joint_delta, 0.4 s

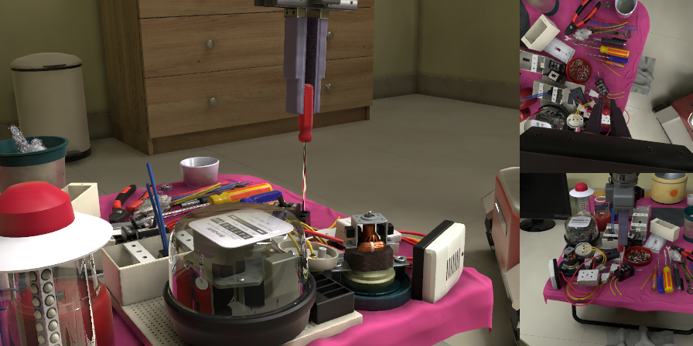R joints -32 87 57 5 32 68, 600 377 172, 4 8 -100, -64 -76 -9, 16. Camera 461 1158 307, 24 -93 -27, -97 -24 -3

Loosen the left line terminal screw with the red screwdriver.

R504501535527441611491
